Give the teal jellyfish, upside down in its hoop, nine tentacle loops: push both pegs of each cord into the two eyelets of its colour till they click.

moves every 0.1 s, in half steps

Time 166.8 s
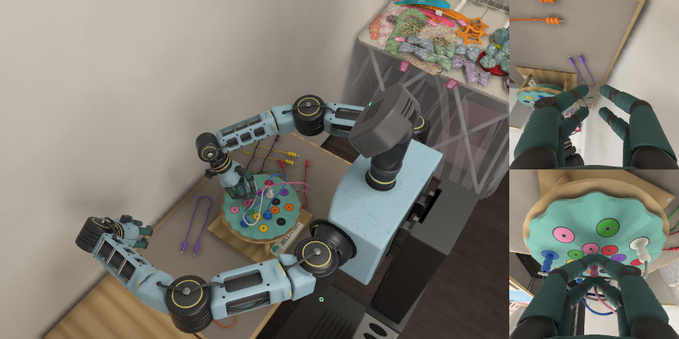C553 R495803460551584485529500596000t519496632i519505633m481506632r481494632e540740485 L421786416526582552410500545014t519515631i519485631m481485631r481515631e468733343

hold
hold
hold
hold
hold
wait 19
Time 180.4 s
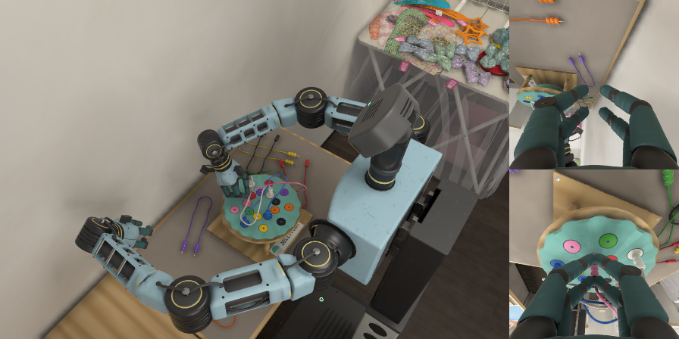C553 R490802460536593489529500596000t519496632i519506633m481506632r481494632e542736489 L421787416526582552411500545014t519515631i519485631m481485631r481515631e468733343

Rm500488495r500512495
hold
Rt500509496m500487494r500513494
hold
R502500500500500502500r500512494
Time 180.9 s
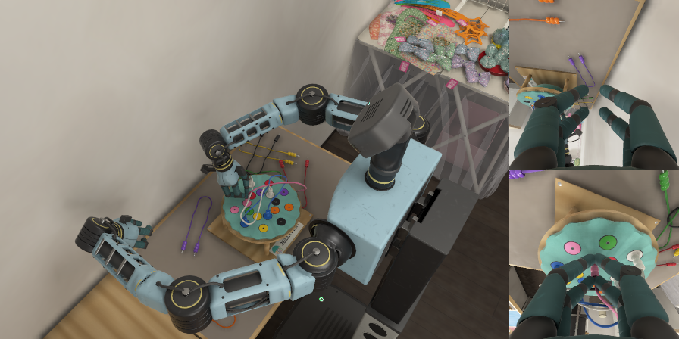C553 R490802460533594490529500596000t519495632i519506633m481507632r481494632e543735491 L421787416526582552410500545014t519515631i519485631m481485631r481515631e468733343

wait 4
Rm500488495r500512495
hold
hold
R504502500
hold
Rt500508496
hold
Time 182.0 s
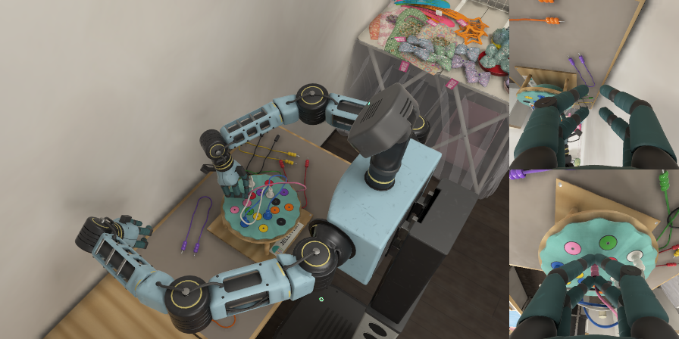C553 R490802460533594490529500596000t519495632i519506633m481507632r481494632e543735491 L421787416526582552410500545014t519515631i519485631m481485631r481515631e468733343

hold
hold
hold
hold
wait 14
R502508500t500511496i500483492m500485493r500515493
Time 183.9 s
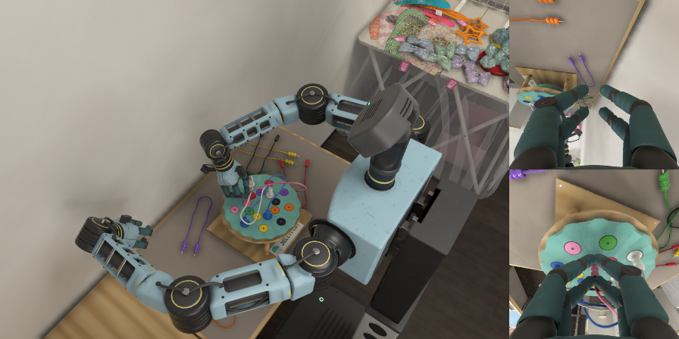C553 R490802460533594490529500596000t519495632i519506633m481507632r481494632e543735491 L421787416526582552410500545014t519515631i519485631m481485631r481515631e468733343

R502518500t500517491i500474484m500476486r500524486
R502528500t500520489i500469480m500471482r500529482
R500536500t500516492i500474485m500476487r500523487
R500536500t500511495i500481490m500483492r500517492
Rt500508497i500486494m500488495r500511495
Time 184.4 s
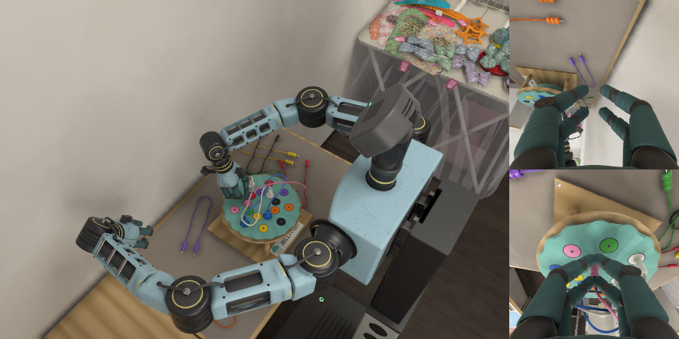C553 R490804460533594490529500596000t519496632i519506633m481506632r481494632e542737490 L421786416526582552411500545014t519515631i519485631m481485631r481515631e468733343

R502516502
R504504502
R504502500i500485493
Rt500508496
hold
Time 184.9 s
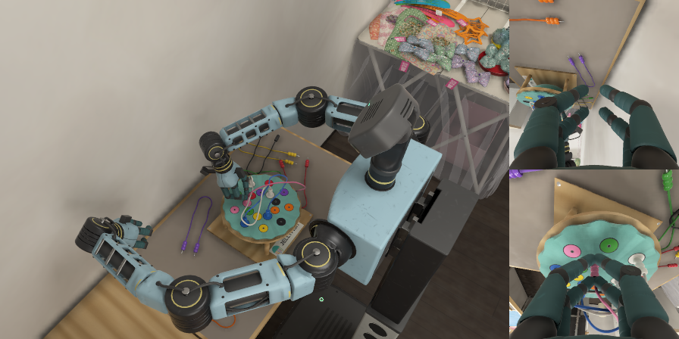C553 R490804460534594490529500596000t519495632i519506633m481506632r481494632e542737490 L421787416526582551410500545014t519515631i519485631m481485631r481515631e468733343

Rm500488495
hold
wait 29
R502500502i500486493m500489495
R502498502t500502498i500493495m500495497r500505497
R504496500t500494499i500503497m500504499r500496499
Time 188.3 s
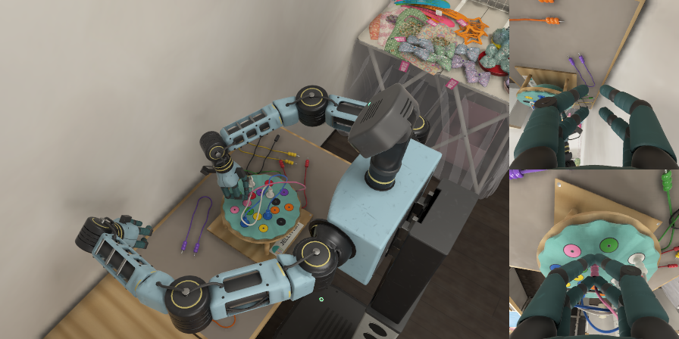C553 R490804460533594490529500596000t519495632i519506633m481507632r481494632e543736491 L421787416526582552410500545014t519515631i519485631m481485631r481515631e468733343

R502494502t500490499i500508498m500508499r500492499
R496486503501500504500i500508499m500509500r500492500
R485476506503500508500
R471456508504500513500m500503500r500497500
R460440513504500517500
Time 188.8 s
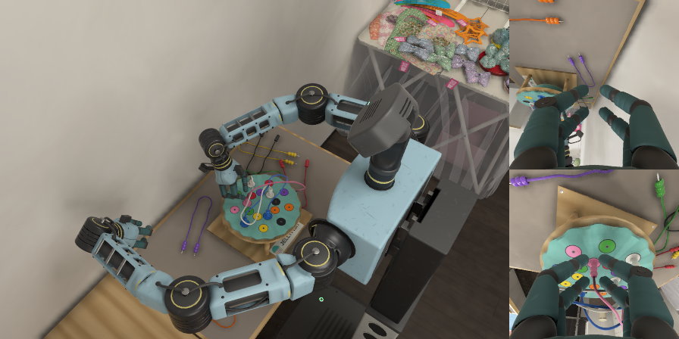C553 R487801461530595491529500596013t519485631i519514631m481515631r481485631e543735491 L421787416526582552410500545014t519515631i519485631m481485631r481515631e469733342

R450422516506500519500
R445414519505500521500
R445412519505500521500
R450420516506500519500
R466442512504500515500
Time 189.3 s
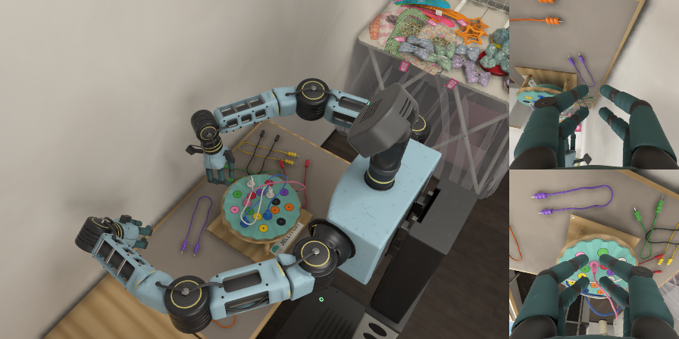C553 R477787464519598494529500596013t519485631i519515631m481515631r481485631e541727487 L421787416526582551410500545014t519515631i519485631m481485631r481515631e469733342

hold
hold
hold
R502498500
hold
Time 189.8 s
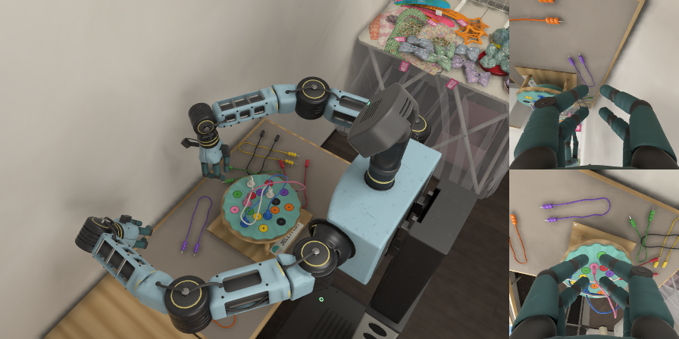C553 R473781466514599495529500596013t519485631i519515631m481515631r481485631e541725486 L421787416526582551410500545014t519515631i519485631m481485631r481515631e469733342

hold
hold
R506474501500502500500
R510446503500506500500
R519418508500518498500
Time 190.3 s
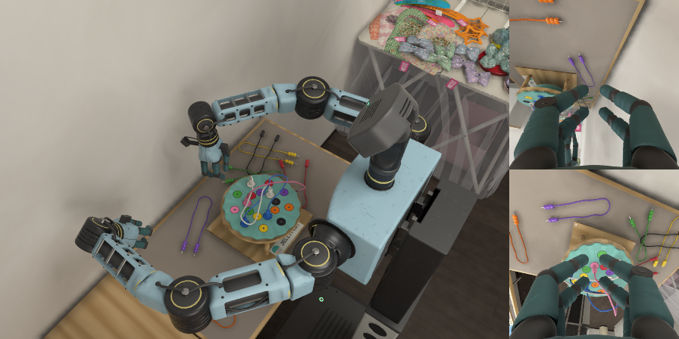C553 R473779465514599495530500595013t519485631i519515631m481515631r481485631e541724486 L421787416526582552410500545014t519515631i519485631m481485631r481515631e469733342

R534406516499532496500e523450525
R557412527497542494500
R580428536497548494500
R599452544497550494500
R611474548495552493500
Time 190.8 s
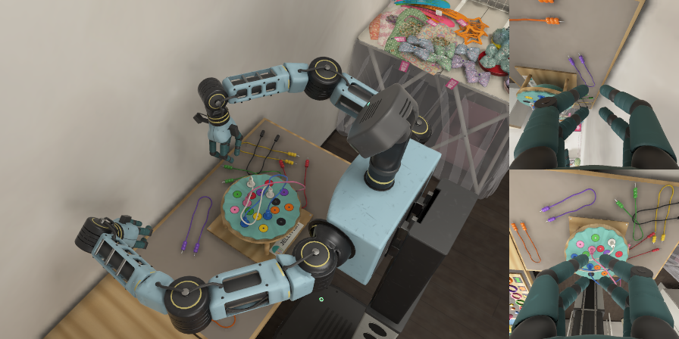C553 R483763470514598491553500585013t519485631i519515631m481515631r481485631e549714498 L421787416526582552411500545014t519515631i519485631m481485631r481515631e469733342

R615492548495552493500
R617506549493552493500
R619512547493552491500
R619516547493552491500
R621518547493552493500e621508567
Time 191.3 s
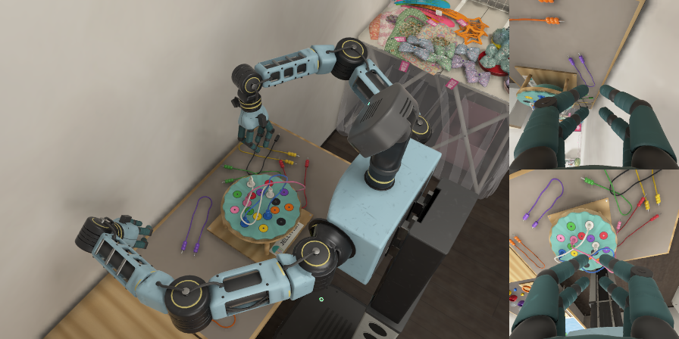C553 R505764479513597482579501562013t519485631i519515631m481515631r481485631e570714517 L421787416526582552411500545014t519515631i519485631m481485631r481515631e468733343

R621518547493552493500
R621518547493552495500
R621520545493552495500
R620526543493552495500
R618532541493552495500
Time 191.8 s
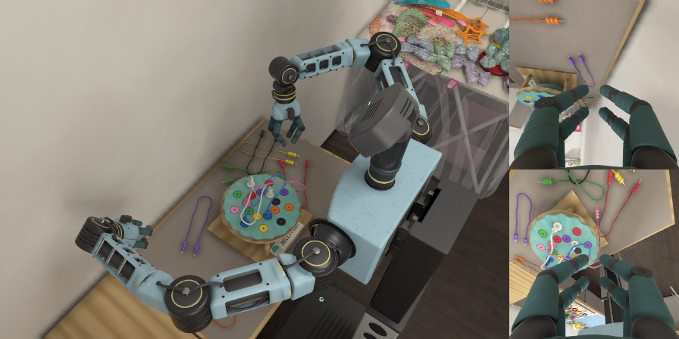C553 R527767488507596474595501531013t519485631i519515631m481515631r481485631e596717526 L421787416526582552411500545014t519515631i519485631m481485631r481515631e468733343

R612544538490552497500
R603558535492552497500
R587576529492550497500
R568586520492548497500
R547586512494536497500
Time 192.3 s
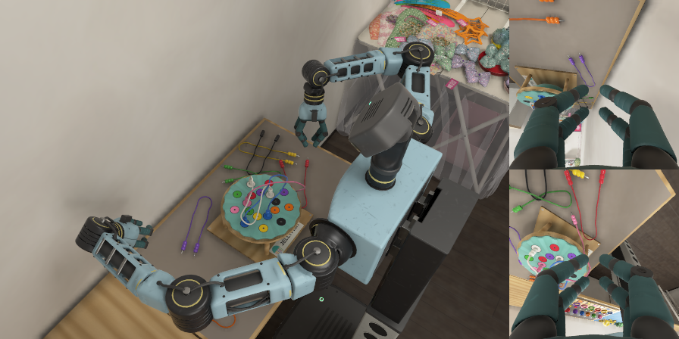C553 R545779495498595467600501497013t519485631i519515631m481515631r481485631e622727526 L421786417526582552411500545014t519515631i519485631m481485631r481515631e468733343

R528576505496524500500
R514552502
R506528499500506500500
hold
hold
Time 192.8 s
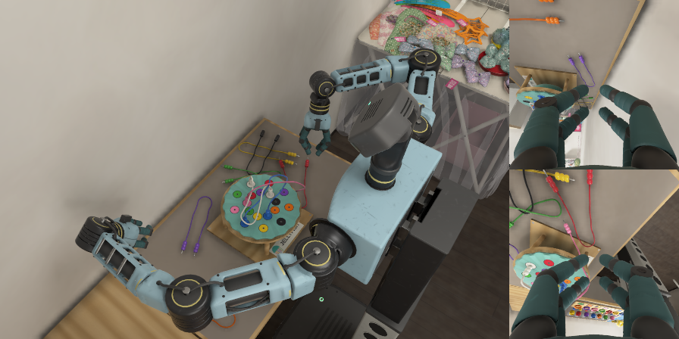C553 R548789495495594466599500487013t519485631i519515631m481515631r481485631e627730524 L421787417526582551410500545014t519515631i519485631m481485631r481515631e468733343

hold
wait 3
R498500500
hold
hold
hold
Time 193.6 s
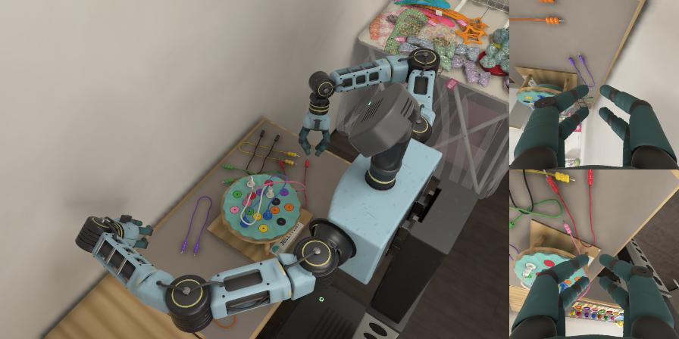C553 R548789495495594466599500486013t519485631i519515631m481515631r481485631e626730525 L421787417526582551410500545014t519515631i519485631m481485631r481515631e468733343

hold
R491520495505506505500
R479544491511510511500
R467566488516516516500
R459578487520518521500e477510507
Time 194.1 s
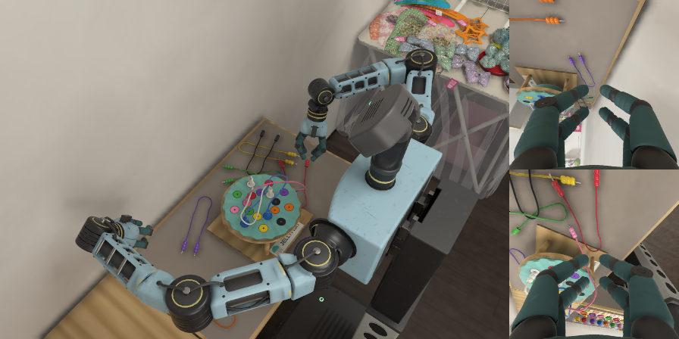C553 R544796494489595472598506481013t519485631i519515631m481515631r481485631e625731525 L421787417526582551410500545014t519515631i519485631m481485631r481515631e468733343

R456584484523520523500e469510510
R456586484525522525500e461512509
R456586484527522526500
R458588483527520526500
R462592483527518526500
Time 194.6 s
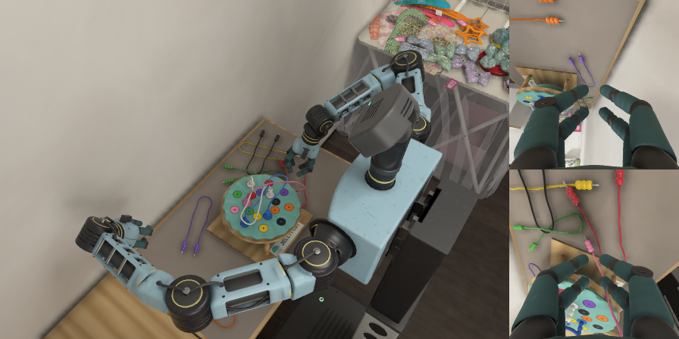C553 R536811493474596489593522471013t519485631i519515631m481515631r481485631e617734527 L421787417526582551410500545014t519515631i519485631m481485631r481515631e468733343

R470592484525518523500
R478584485520514519500
R489572489512510514500
R495548493
hold
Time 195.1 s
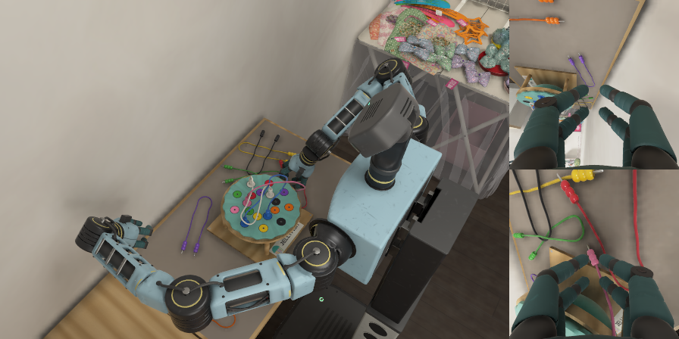C553 R531827491463593503587536467013t519485631i519515631m481515631r481485631e608741528 L421787416526582551410500545014t519515631i519485631m481485631r481515631e468733343

hold
hold
hold
hold
R498518500
R496534501502498500500e480512500
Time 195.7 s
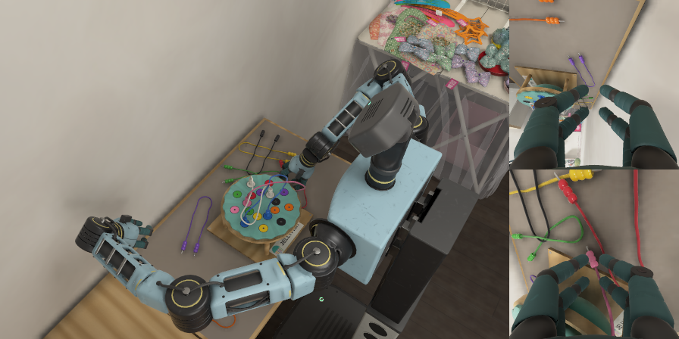C553 R531828491462593504587537467013t519485631i519515631m481515631r481485631e608742527 L421787416526582551410500545014t519515631i519485631m481485631r481515631e468733343

R494542501e474514499
R496536501e476510499
R498524500e484506500
R500516500e492508499
Re496504500
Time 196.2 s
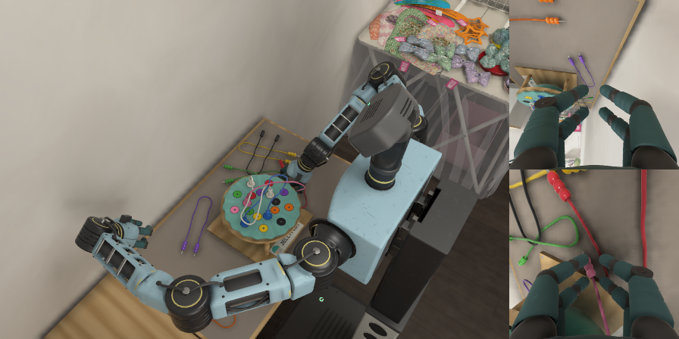C553 R530835491462593504587537468013t519485631i519515631m481515631r481485631e604745527 L421787416526582551410500545014t519515631i519485631m481485631r481515631e468733343

hold
hold
Rt500505500i500495500m500495500r500505500
hold
Rt500505500i500495500m500495500r500505500
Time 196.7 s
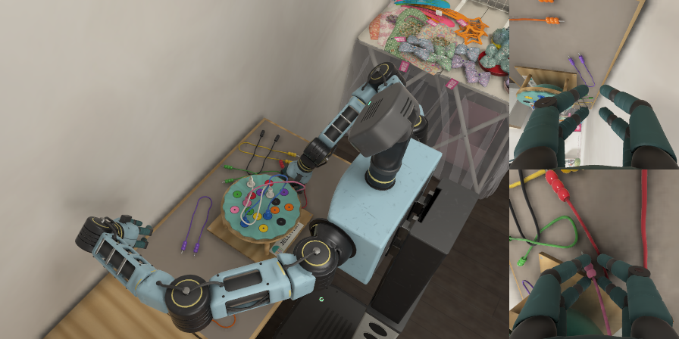C553 R530835491462593504587537468007t519488631i519512631m481512631r481488631e604745527 L421787416526582551410500545014t519515631i519485631m481485631r481515631e468733343

Rt500505500i500494500m500495500r500505500
Rt500505500i500495500m500495500r500505500
Rt500505500i500495500m500495500r500505500
Rt500505500i500494500m500494500r500506500
Rt500506499i500494499m500494499r500507499
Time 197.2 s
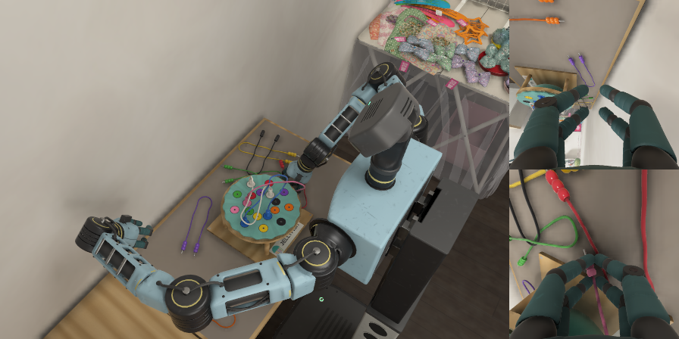C553 R530835491462593504587537468000t519494632i519507632m481508632r481492632e604745527 L421787416526582551410500545014t519515631i519485631m481485631r481515631e468733343

Rt500506499i500493499m500493499r500508499
Rt500504498i500493497m500493497r500507497
R502496500t500511494i500482491m500483491r500517491
R504478502498498500500t500518490i500471483m500472483r500528483
R505454507496496500500t500523486i500465476m500466477r500534477
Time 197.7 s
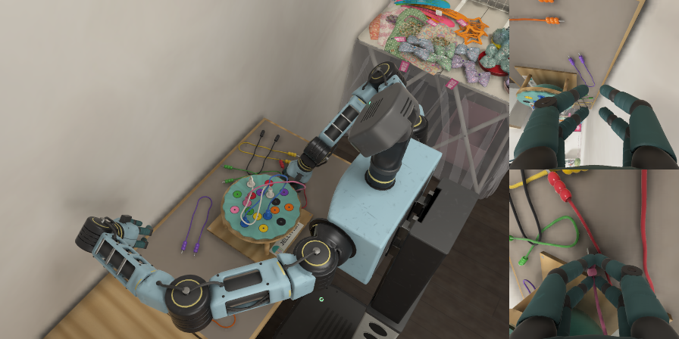C553 R530834491462593504587537468000t519496631i519506632m481506632r481494632e604745527 L421787417526582551410500545014t519515631i519485631m481485631r481515631e468733343

R510422515490490499500
R511394522482482496500
R506372519478476495500
R501366512474474495500
R498396504480478496500
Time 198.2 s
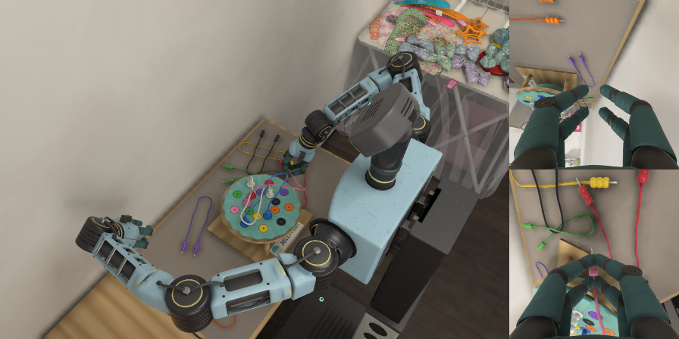C553 R531813495465593489592531475000t519496631i519506632m481505632r481495632e615735527 L421787417526582551411500545014t519515631i519485631m481485631r481515631e468733343

hold
hold
hold
hold
hold
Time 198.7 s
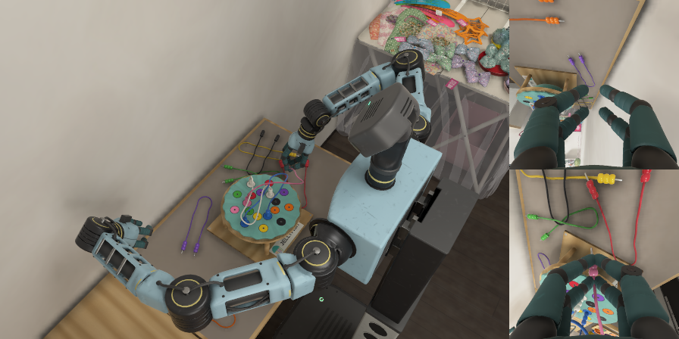C553 R530808494467593484593529478000t519496631i519506632m481505632r481495632e617733527 L421787417526582551410500545014t519515631i519485631m481485631r481515631e468733343

hold
hold
hold
hold
hold
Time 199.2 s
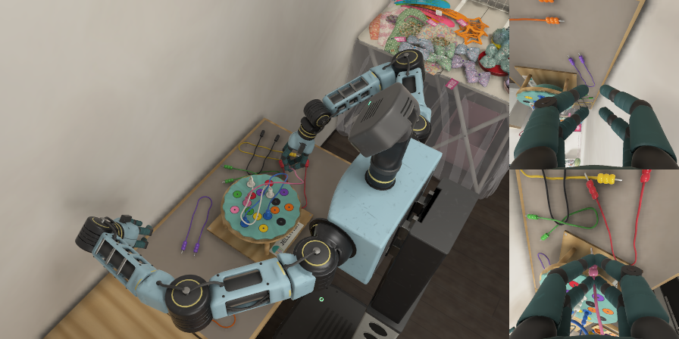C553 R530808494467593484593529478000t519496631i519506632m481505632r481495632e617733527 L421787417526582551410500545014t519515631i519485631m481485631r481515631e468733343

hold
hold
hold
hold
hold
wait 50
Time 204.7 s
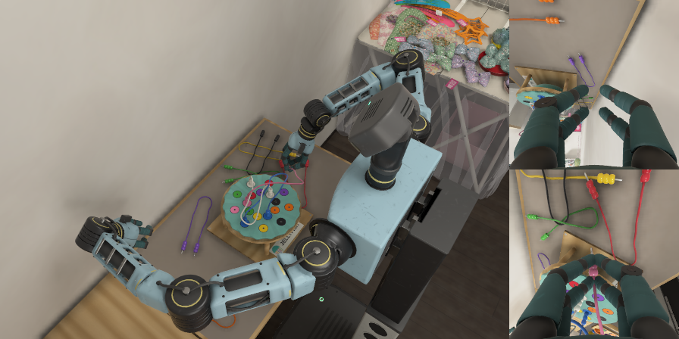C553 R530808494467593484593529478000t519496631i519506632m481505632r481495632e617733527 L421787417526582551410500545014t519515631i519485631m481485631r481515631e468733343

hold
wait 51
R502476500498498500500
R500450500496496500500e504480499 Le498500504
R496412500492488497500
R491384495487482494500
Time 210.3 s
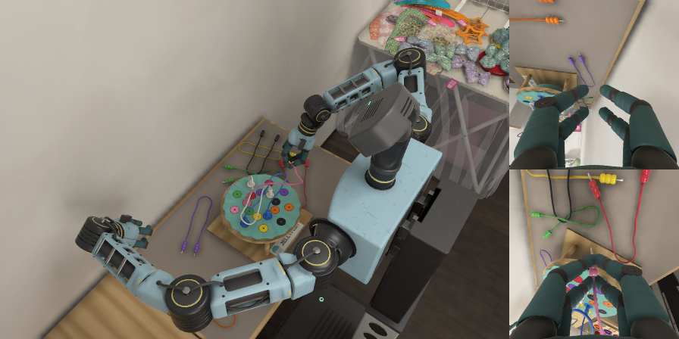C553 R530802494468593482594528479000t519496631i519506632m481505632r481495632e618731527 L421787417526582551410500545014t519515631i519485631m481485631r481515631e468733343

R478368483483474490500
R461366469479470489500
R442376448479468487500
R424392432479468487500e379452501
R410416416479468487500e358458493
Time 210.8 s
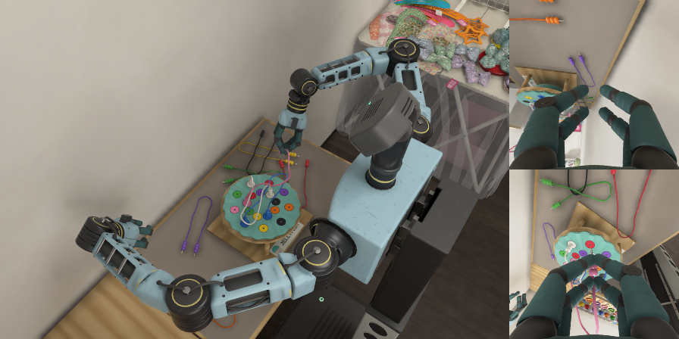C553 R522778488479592466598520494000t519496631i519506632m481505632r481495632e607723528 L421787417526582551410500545014t519515631i519485631m481485631r481515631e468733343

R399434407481468488500e343464479
R395450400481468488500
R394460396481470488500
R392474396484470486500
R392490396484470486500
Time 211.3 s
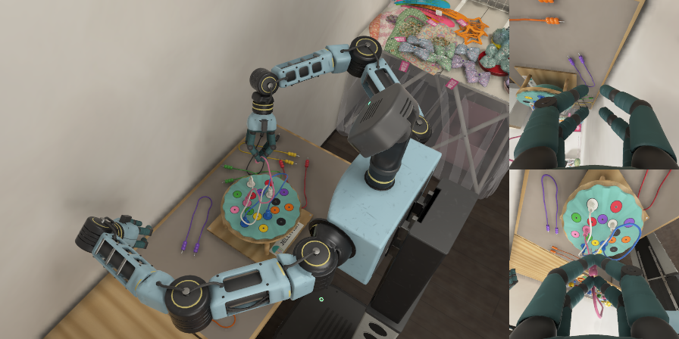C553 R502768470497588453599510513000t519496631i519506632m481505632r481495632e577718521 L421787416526582551410500545014t519515631i519485631m481485631r481515631e469733342

R401526403484468486500
R414564417484468486500
R437602438486470486500
R460628461488472486500
R480634479491478489500
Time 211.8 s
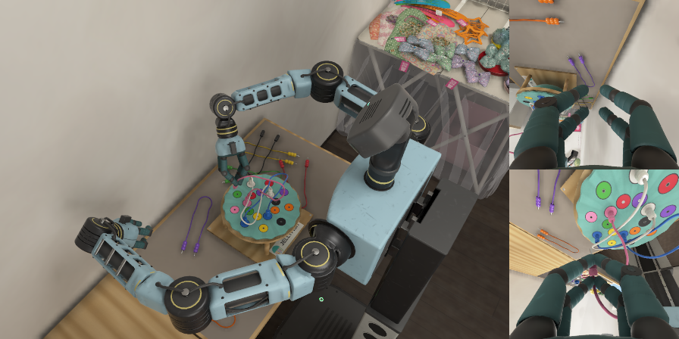C553 R487777455516583446595503532000t519496631i519506632m481505632r481495632e551728504 L421787416526582552410500544014t519515631i519485631m481485631r481515631e469733342

R495628491495486493500
R502606498
R504580500
R504548502
R504524502
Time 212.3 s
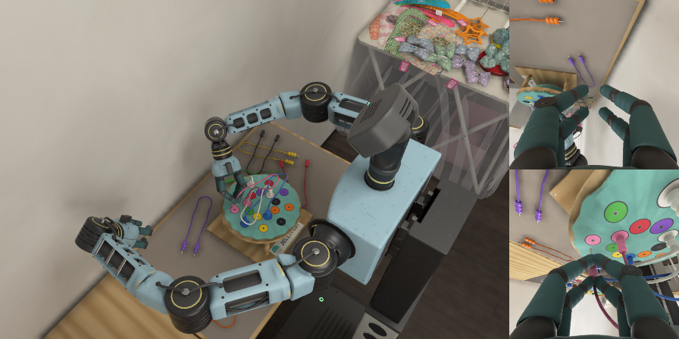C553 R485799453524580444592500539000t519496631i519506632m481505632r481495632e547739497 L421787416526582551410500545014t519515631i519485631m481485631r481515631e469733342

hold
hold
R504500500
hold
hold
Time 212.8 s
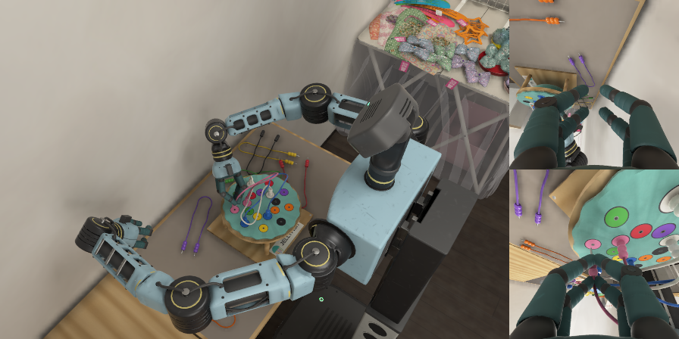C553 R485800454523580445592500539000t519496631i519506632m481505632r481495632e547740497 L421787416526582552410500545014t519515631i519485631m481485631r481515631e469733342

hold
R506498501
hold
hold
hold
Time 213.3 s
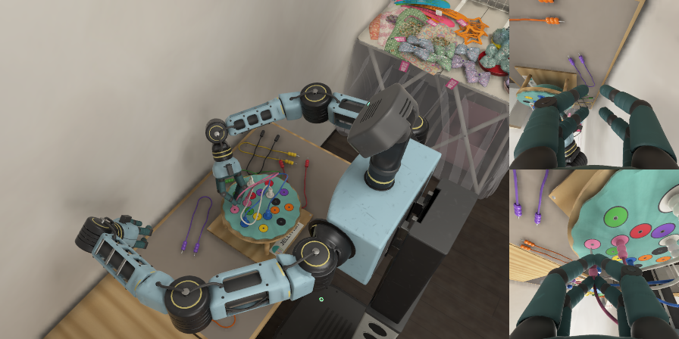C553 R485800454523580445592500539000t519496631i519506632m481505632r481495632e547740497 L421787416526582552410500545014t519515631i519485631m481485631r481515631e469733342

hold
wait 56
R506504499
R510510499
R510514497
R508514497
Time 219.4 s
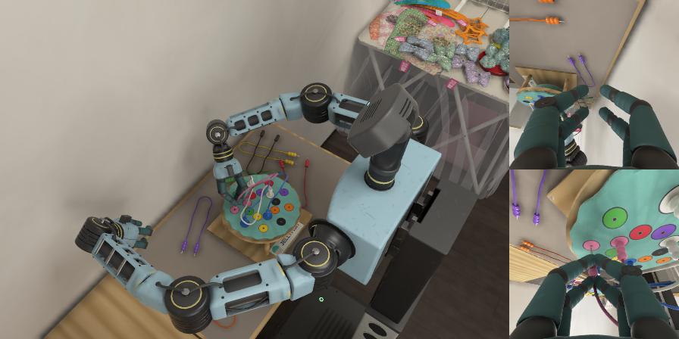C553 R486801454523580445592500539000t519496631i519506632m481505632r481495632e547741498 L421787416526582552410500545014t519515631i519485631m481485631r481515631e469733342

R506512497
R502510500
hold
hold
hold
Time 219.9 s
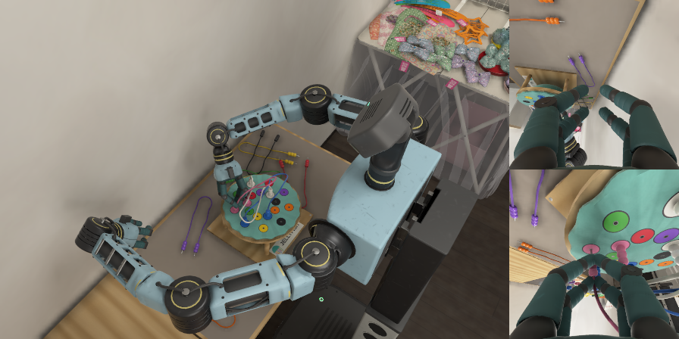C553 R486803453523580445592500539000t519496631i519506632m481505632r481495632e547741497 L421787416526582552410500545014t519515631i519485631m481485631r481515631e469733342

hold
hold
hold
R504500500
hold
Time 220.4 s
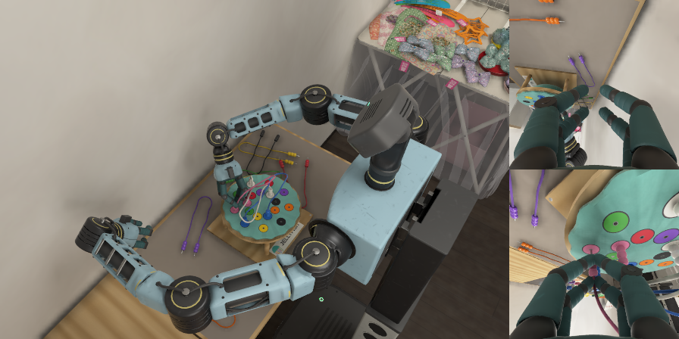C553 R486803453523580445592500539000t519496631i519506632m481505632r481495632e547742497 L421787416526582552410500545014t519515631i519485631m481485631r481515631e469733342

hold
hold
hold
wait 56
R497498506509500505500
R492496513521500509500
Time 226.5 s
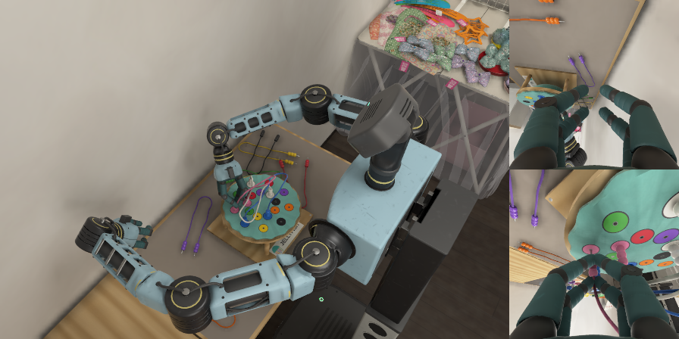C553 R486803453523580445592500539000t519496631i519506632m481505632r481495632e547741497 L421787416526582552410500545014t519515631i519485631m481485631r481515631e469733342

R488494517529500514500e494466499
R488496519533500514500e494460497
R490504515533500514500
R495514509533500514500
R499524508525500511500
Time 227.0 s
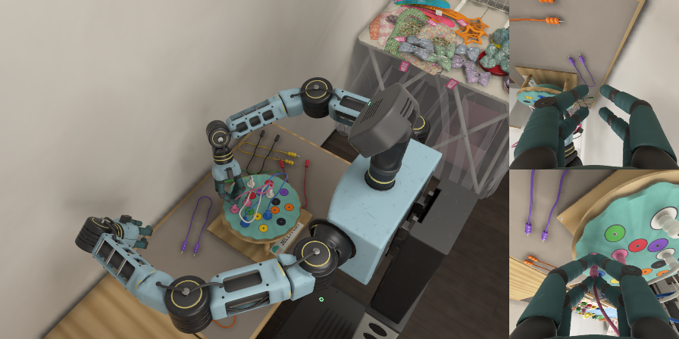C553 R483803457516591462592500539000t519496631i519506632m481505632r481495632e546735498 L421787416526582552411500545014t519515631i519485631m481485631r481515631e468733343

R499530508
R501534510
Ri500467477r500531479
R501522506t500518490i500472482m500473484r500526484
R501510504m500474485r500525485
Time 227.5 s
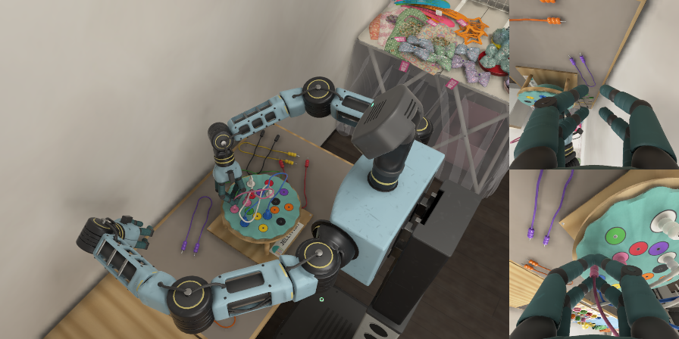C553 R483804457513593466592501539000t519496631i519506632m481505631r481496631e546734497 L422786416526582552411500545014t519515631i519485631m481485631r481515631e468733343

R501506504i500471481m500474484r500526484
Rt500519489i500470480m500472483r500527483
Rt500520488i500469479m500471481r500528482
Rt500521488i500468478m500470480r500529481
Rt500521487i500467477m500469479r500530480
